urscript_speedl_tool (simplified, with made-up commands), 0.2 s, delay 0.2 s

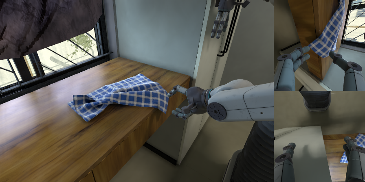R 387 162 774, 0 100 0, -62 0 -78, 126, tips 0 -75 146, 12 74 147, -12 74 147. L 136 367 499, -51 56 65, -36 -83 43, 52, tips 0 35 146, 12 -34 147, -12 -34 147. Camera 1250, -1 53 85, 100 2 0

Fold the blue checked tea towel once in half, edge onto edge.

right: speedl(in_tool([0.002, 0.002, -0.001, 0.00, 0.00, 0.00]), a=5)
right: rq_move(0)
right: set_thumb([0.000, 0.000, 0.000])
right: set_index([0.000, 0.000, 0.000])
right: set_middle([0.000, 0.000, 0.000])
left: speedl(in_tool([-0.001, -0.009, 0.004, 0.00, 0.00, 0.00]), a=5)
left: rq_move(150)
left: set_thumb([0.000, 0.000, 0.000])
left: set_index([0.000, 0.000, 0.000])
left: set_middle([0.000, 0.000, 0.000])
